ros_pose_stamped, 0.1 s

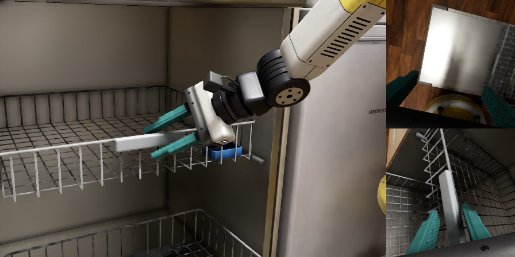R 646 -381 394, 58 -62 -52, 1 -64 77, 40. L 666 168 633, 0 0 -100, 0 -100 0, 110. Camera 952 289 631, -48 -83 -27, -87 49 3
right_pose: {position: {x: 0.6460, y: -0.3814, z: 0.3942}, orientation: {x: 0.862, y: 0.135, z: 0.275, w: 0.403}}
right_gripper: {position: 0.0401}
left_pose: {position: {x: 0.6655, y: 0.1681, z: 0.6333}, orientation: {x: 1.000, y: 0.000, z: -0.001, w: 0.000}}
left_gripper: {position: 0.1100}

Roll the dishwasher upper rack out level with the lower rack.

right_pose: {position: {x: 0.6453, y: -0.3817, z: 0.3948}, orientation: {x: 0.862, y: 0.135, z: 0.275, w: 0.403}}
right_gripper: {position: 0.0001}
